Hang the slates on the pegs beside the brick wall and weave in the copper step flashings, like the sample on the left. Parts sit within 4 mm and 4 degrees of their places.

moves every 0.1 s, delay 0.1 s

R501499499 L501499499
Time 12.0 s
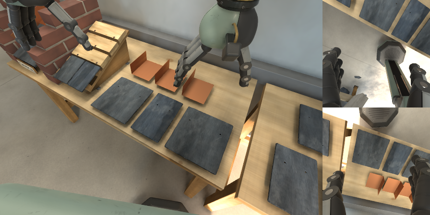C552 R529556315500600500401500513126t500425645i523574647m500574647r477574647e589478267 L435548337499600500599501486126t500576645i523426647m500426647r477426647e402477269 E508552

B500501499
B499505498
R500500498 B497511495
B495516492
B494521490
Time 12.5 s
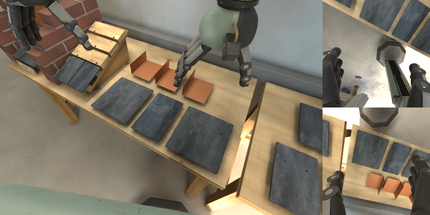C553 R528556314500600500401500513126t500425645i523574647m500574647r477574647e588478267 L435548337499600500599501486126t500576645i523426647m500426647r477426647e401477269 E508552

B492526488
B491531485
B490535482
B489540480
B488544478
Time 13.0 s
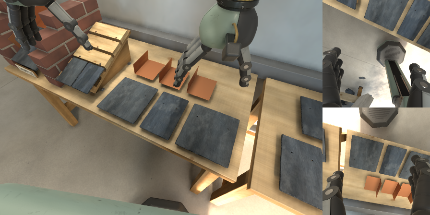C552 R528556314500600500401500513126t500425645i523574647m500574647r477574647e588478267 L435548337499600500599501486126t500576645i523426647m500426647r477426647e402477269 E508552

B487548477
B486552475
B485556473
B484558471
B483562470
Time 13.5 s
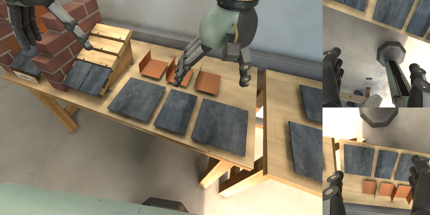C552 R528556315500600500401500513126t500425645i523574647m500574647r477574647e588478267 L435548337499600500599501486126t500576645i523426647m500426647r477426647e402477269 E508552

B483564469
B483566468
B482568467
B482569466
B482570465
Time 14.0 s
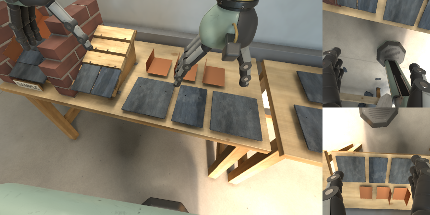C552 R528556315500600500401500513126t500425645i523574647m500574647r477574647e589478267 L435548337499600500599501486126t500576645i523426647m500426647r477426647e402477269 E508552

B481571465
B481571465
B481572465
B481571466
B481571466
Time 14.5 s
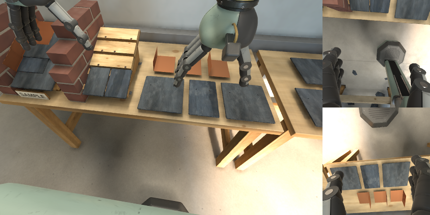C552 R528556315500600500401500513126t500425645i523574647m500574647r477574647e589478267 L435548337499600500599501486126t500576645i523426647m500426647r477426647e402477269 E508552

B482569466
B483567467
L502499499 B483566468
B483562470
B484560470
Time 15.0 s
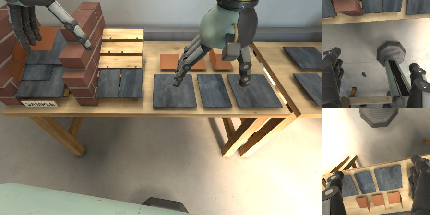C552 R529556315500600500401500513126t500425645i523574647m500574647r477574647e589478267 L435548337500600500599500486126t500576645i523426647m500426647r477426647e403477269 E508552

B485558471
B485554474
B486550476
B487546477
B488543479
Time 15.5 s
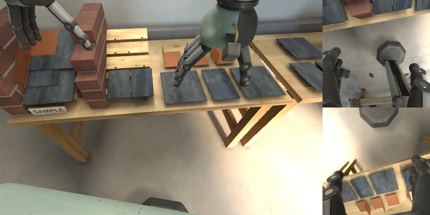C552 R529556315500600500401500513126t500425645i523574647m500574647r477574647e589478267 L436548337500600500599500486126t500576645i523426647m500426647r477426647e403477269 E508552

B489538481
B491534484
B492529486
B493523488
B495518491
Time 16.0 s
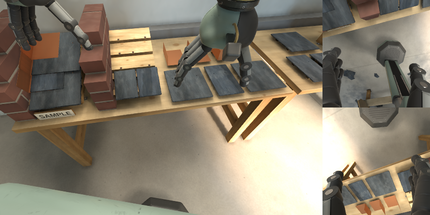C553 R529556315500600500401500513126t500425645i523574647m500574647r477574647e590478267 L436548337500600500599500486126t500576645i523426647m500426647r477426647e403477269 E508552

B496514493
B498509496
hold
hold
hold
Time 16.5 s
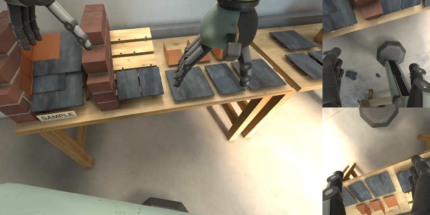C552 R529556315500600500401500513126t500425645i523574647m500574647r477574647e589478267 L436548337500600500599500486126t500576645i523426647m500426647r477426647e403477269 E508552

hold
hold
hold
hold
hold
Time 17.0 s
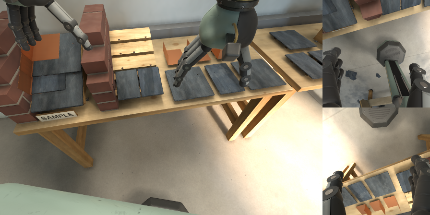C552 R528556315500600500401500513126t500425645i523574647m500574647r477574647e589478267 L435548337500600500599500486126t500576645i523426647m500426647r477426647e402477269 E508552

hold
E498498
E482484
E457461
E435440
E430436
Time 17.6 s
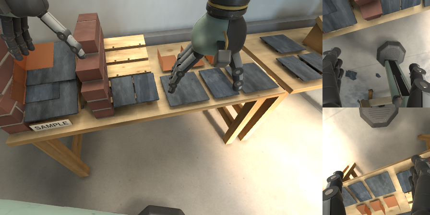C547 R520558315500600500400500503126t500425645i523574647m500574647r477574647e585480274 L425550328500600500600500496126t500576645i523426647m500426647r477426647e399479258 E502547

E448452
hold
hold
hold
hold
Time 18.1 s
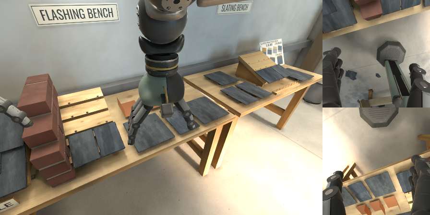C536 R501563315500600500402500482126t500425645i523574647m500574647r477574647e573484289 L405554307500600500598500518126t500576645i523426647m500426647r477426647e395484233 E490536

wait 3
Lt500488505i500507503m500507503r500507503
Lt500455511i500522508m500522508r500522508
Lt500423505i500545510m500545510r500545510
Lt500400485i500554507m500554507r500554507
Lt500416475i500541503m500541503r500541503
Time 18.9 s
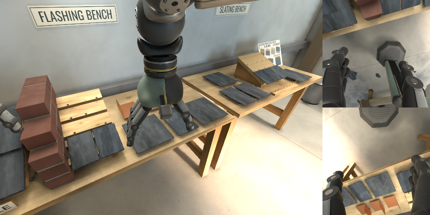C535 R500563315500600500402500482126t500425645i523574647m500574647r477574647e573484289 L405554307500600500598500518060t500531656i523453656m500453656r477453656e395484232 E490535

Lt500446475i500523500m500523500r500523500
Lt500479487i500510499r500510499
Lt500490493i500509497m500518497r500509497
Lt500498497i500511488m500526487r500511488
Lt500511500i500511470m500527469r500511470
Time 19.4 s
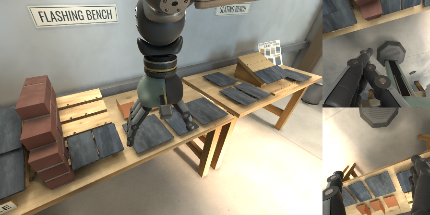C535 R500563315500600500402500482126t500425645i523574647m500574647r477574647e573484289 L405554307500600500598500518000t500481644i523489655m500471658r477489655e395484232 E490535

Lt500517500i500498457m500515455r500498457
Lt500518500i500491465m500513461r500491465
Lt500519504i500489480m500514466r500489480
Lm500503485
Lt500505500i500497498m500500494r500497498
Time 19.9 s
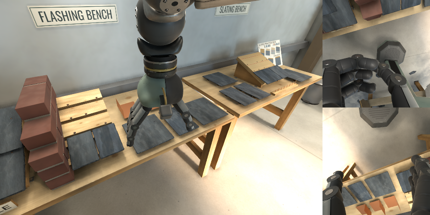C535 R500563315500600500402500482126t500425645i523574647m500574647r477574647e573484289 L405554307500600500598500518000t500499645i523491610m500488613r477491610e395484232 E490535

R501499499t500501500i500499500m500499500r500499500 L500499499t500501499i500499499r500499499
R498494507499502502500t500504500i500496500m500496500r500496500 L483497496503501499500
R495489516497505504500t500508500i500492500m500492500r500492500 L460493494506502497500m500501499e491503477
R492486520496507505500t500510500i500490500m500490500r500490500 L447493492509502496500t500499501e488506472
R492485521496507505500t500510500i500490500m500490500r500490500 L445494491510502497500e483511473
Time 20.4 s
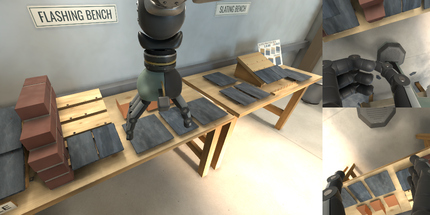C536 R498560320496600497401496487120t500430645i523567647m500567647r477567647e571485290 L393553306503600506599496516000t500502644i523489608m500488609r477489608e390485224 E490535

R492486521497506505500t500508499i500490499m500490499r500490499 L447497490510503497500e484511473
R491488522496507506500t500507499i500489499m500489499r500489499 L448499489512503497500t500499500m500501500e484514471
R491489523496507506500t500506500i500489500m500489500r500489500 L457505486515503498500
R490489522496506505500t500507500i500489500m500489500r500489500 L468512483517504498500e472536454
R489491520497506505500t500507500i500489500m500489500r500489500 L484516483517504498500e477538450
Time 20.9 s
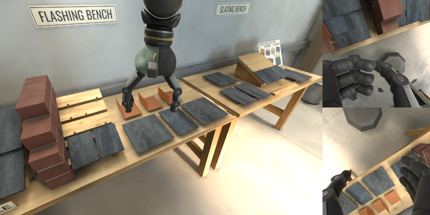C536 R493553332485598490401485500093t500441645i523551647m500551647r477551647e565487293 L367554300510595529599487508000t500501645i523489608m500489608r477489608e379498203 E490535

R488495519498506505500t500508500i500489500m500489500r500489500 L498518484517502499500e486538450
R489498520498506506500t500509500i500488500m500488500r500488500 L508518487517502499500e493538451
R489500520497506507500t500510500i500488500m500488500r500488500 L513518489517502497500e499536454
R488503518498506507500t500510500i500488500m500488500r500488500 L515518490517501496500e507531455
R487507517499507507500t500510500i500488500m500488500r500488500 L516519490518501496500e510533456
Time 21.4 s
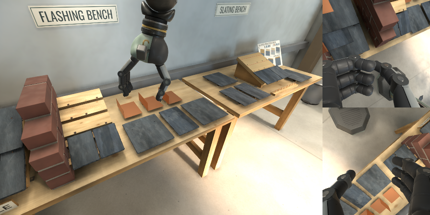C535 R486551344474596487404475512065t500452645i523535647m500535647r477535647e562492300 L368564295516581557598482498000t500500645i523489608m500489608r477489608e377517177 E490535

R488512515500507507500t500510500i500488500m500488500r500488500 L516518491518500495500e510536461
R490517512501506507500t500510500i500488500m500488500r500488500 L517517493518500493500
R494521509502506507500t500511500i500495500m500495500r500495500 L517515496517500492500
R496523508503506508500t500512500i500495500m500495500r500495500 L517514498517500492500
R498524507503506508500t500513500i500498500m500498500r500498500 L516513500517499492500
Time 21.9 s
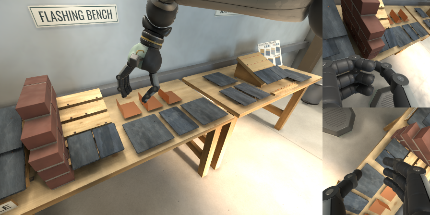C535 R479560351461592492410463523037t500466645i523520647m500520647r477520647e570503310 L377573293525555580596472490000t500500645i523489608m500489608r477489608e383536159 E490535

R500525505503506507500t500513499 L515511502516498491500
R501526503504507507500t500506498i500496499m500496499r500496499 L513510504515498490500
R503526503504507507500t500502500i500499500m500499500r500499500e525521506 L512509506515499489500
R505526503504506506500t500503500e523519504 L512508510515498489500
R505527502504506506500t500505499i500498500m500498500r500498500e521520504 L512507514515497488500
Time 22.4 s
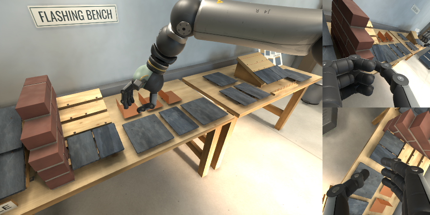C535 R479574355449586503419450530022t500477645i523517646m500517646r477517646e583515314 L384579296530524592590460482000t500500645i523489608m500489608r477489608e384550155 E490535

R506528502504507506500t500513496i500494498m500494498r500494498 L512506518514497487500
R507527502504507506500t500502500i500501500m500501500r500501500 L512505522512496487500
R507526502504506506500t500499501 L513504530510495488500e475524529
R508526502504506506500 L516503540505493488500e469521542
R509526502504507505500 L518503547498491491500e466511551
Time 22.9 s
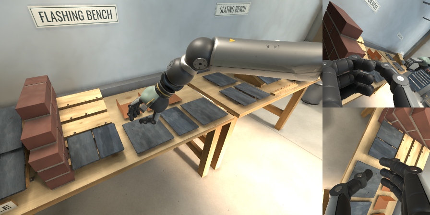C535 R481589356441579516429440536017t500482644i523517646m500517646r477517646e594527315 L390581310525496597580444477000t500500645i523489608m500489608r477489608e372563169 E490535

R509527502504507505500 L521504549492490496500e467502557
R509526502504507505500 L523505546487490501500
R510526502504507505500 L524506542484490504500
R510525502505507505500 L523506537484491505500
R509525503505507505500 L522506531484493507500
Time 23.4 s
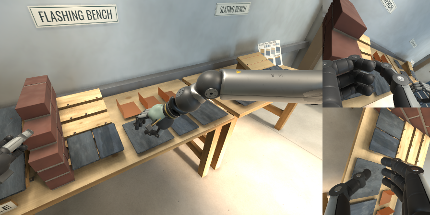C535 R485604358437572530440431539019t500481645i523518646m500518646r477518646e602539314 L401585335507515599581441503000t500500645i523489608m500489608r477489608e357560201 E490535

R509524504504507505500e509519498 L521506527483494508500
R509524504504507505500e508519498 L520506526483494508500
R509524504505507505500e506521499 L519506526484494509500
R509524507505508504500 L520507525484494509500
R508523508505508504500 L520508524484494509500
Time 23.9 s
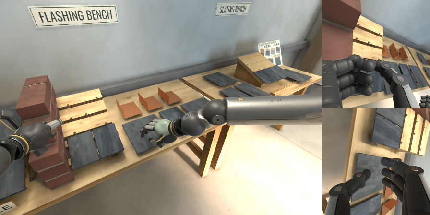C536 R489618361436563544452423541019t500481645i523518646m500518646r477518646e606550313 L410589350492542590587459527000t500500645i523489608m500489608r477489608e358545240 E490535

R507522508504508504500 L519508522483495510500e538459577
R506520510504508503500 L519508521483495510500e546460569
R504518513505508502500 L518508520483495510500e551466561
R501516516505508502500 L519509521483495510500e555470554
R498514519504508501500 L519510521484495510500e560471547
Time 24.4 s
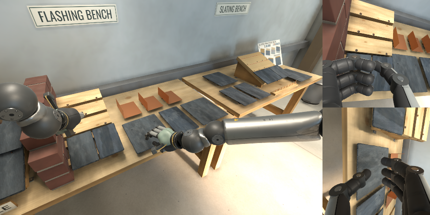C536 R492629368441556558462417541019t500481645i523518646m500518646r477518646e605559313 L419593362474564573589485544000t500500645i523489608m500489608r477489608e382525274 E490535

R497509517504507500500 L515506516488496508500e550478533
L507503506e525490515
L501500499
hold
R499499498
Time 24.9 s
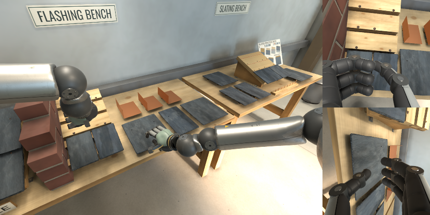C536 R491632374445553565466415540019t500481645i523518646m500518646r477518646e601562315 L424596368465570562587500549000t500500645i523489608m500489608r477489608e395519282 E490535

hold
R502503501
R512517504
R524534507
R529542508e507519493
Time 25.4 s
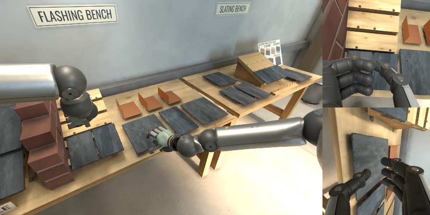C536 R495637375445553565466415540019t500481645i523518646m500518646r477518646e604566313 L424596368465570562587500549000t500500645i523489608m500489608r477489608e395519283 E490535

R528541509e502516496
R516533514
R503524518
R491511520
R486503519
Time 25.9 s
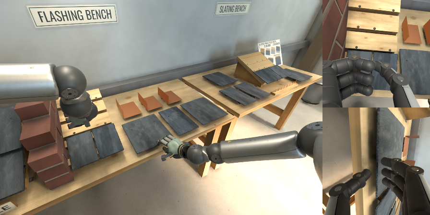C536 R503655383445553565466415540019t500481645i523518646m500518646r477518646e600573314 L424596368465570562587500549000t500500645i523489608m500489608r477489608e394519282 E490535

R484499518
R484499516
R484498516e478501510
R486498516
R491497511500500500500
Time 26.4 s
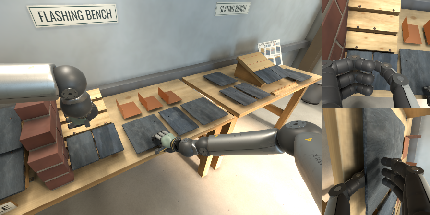C536 R495656393445553565466415540021t500479645i523518646m500518646r477518646e590575318 L424596368465570562587500549000t500500645i523489608m500489608r477489608e395519282 E490535

R496498503
hold
hold
Ri500499500m500499500r500499500
Rt500501500i500496500m500496500r500496500
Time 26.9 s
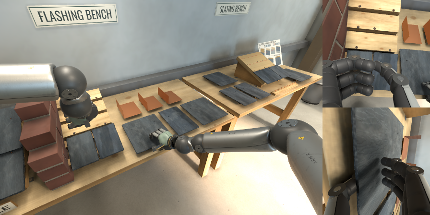C536 R493656395445553565466415540021t500479645i523518646m500518646r477518646e589575319 L424596368465570562587500549000t500500645i523489608m500489608r477489608e395519282 E490535

hold
Ri500495500m500495500r500495500
Ri500495500m500495500r500495500
Ri500495500m500495500r500495500
Ri500495500m500495500r500495500
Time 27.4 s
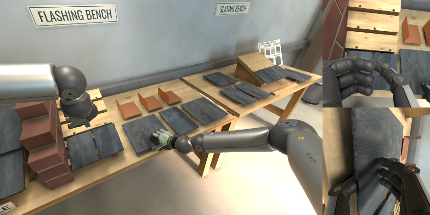C536 R493656395445553565466415540015t500478646i523511646m500511646r477511646e589575319 L424596368465570562587500549000t500500645i523489608m500489608r477489608e395519282 E490535

Ri500495500m500495500r500495500
Ri500495500m500495500r500495500
Rt500502499i500500499m500500499r500500499
Rt500511496i500497498m500497498r500497498
Rt500520492i500493496m500493496r500493496
Rt500525489i500489495m500489495r500489495
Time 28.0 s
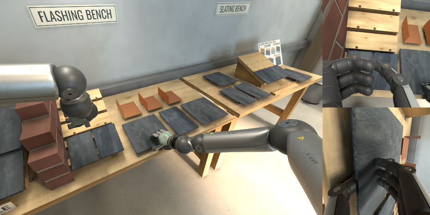C536 R493656395445553565466415540009t500481645i523507646m500507646r477507646e589575319 L424596368465570562587500549000t500500645i523489608m500489608r477489608e395519282 E490535

Rt500521491i500489495m500489495r500488495
R501499498500500500500i500488495m500488495
R501495498505500504500t500518492
R501490498511500509500r500487494
R501486498513500511500m500489495r500489495
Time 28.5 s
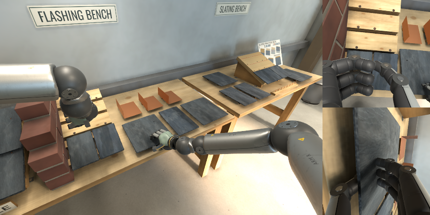C536 R493654395442545568471411534003t500485643i523505645m500505645r477505645e591579317 L424596368465570562587500549000t500500645i523489608m500489608r477489608e395519282 E490535

R501484499514500512500t500519491i500489495m500490495r500490495
R500485499515500513500e494522495
R500488498515500513500
R500489498515500513500
R500489498515500513500
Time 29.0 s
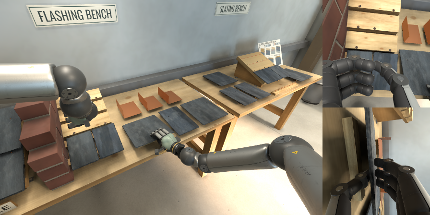C536 R493647395435512575493401509000t500486643i523504645m500504645r477503645e589591313 L424596368465570562587500549000t500500645i523489608m500489608r477489608e395519282 E490535

R500486498516500513500
R500484499516500513500t500516493i500488494m500489495r500491496
R500483499515500513500
R500479498515501513500t500515494i500486492m500488494
R498466496512501511500e480510498
